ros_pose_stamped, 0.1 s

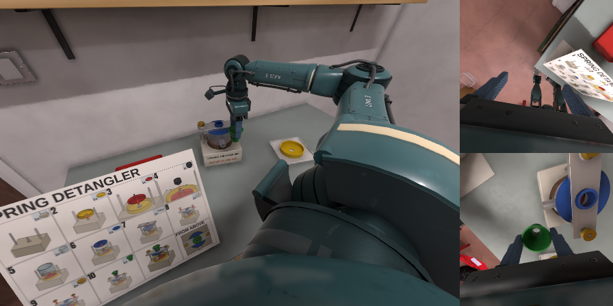R 397 -489 201, 1 0 -100, 79 -61 0, 54. L 464 230 390, 0 0 -100, 0 -100 0, 110. Base. Head -51 41. Camera 82 -65 555, 47 -58 -66, -78 -63 0
right_pose: {position: {x: 0.3971, y: -0.4886, z: 0.2012}, orientation: {x: 0.898, y: 0.439, z: 0.004, w: 0.001}}
right_gripper: {position: 0.0541}
left_pose: {position: {x: 0.4636, y: 0.2298, z: 0.3898}, orientation: {x: 1.000, y: 0.000, z: 0.000, w: 0.000}}
left_gripper: {position: 0.1100}
base: {forward: 0.0000, left: 0.0000, turn_left: 0.000}
head: {pan: -0.893, tilt: 0.724}

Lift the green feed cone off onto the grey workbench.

right_pose: {position: {x: 0.3667, y: -0.4809, z: 0.1601}, orientation: {x: 0.898, y: 0.439, z: 0.002, w: -0.001}}
right_gripper: {position: 0.0494}
base: {forward: -0.0002, left: -0.0001, turn_left: 0.000}
head: {pan: -0.890, tilt: 0.722}
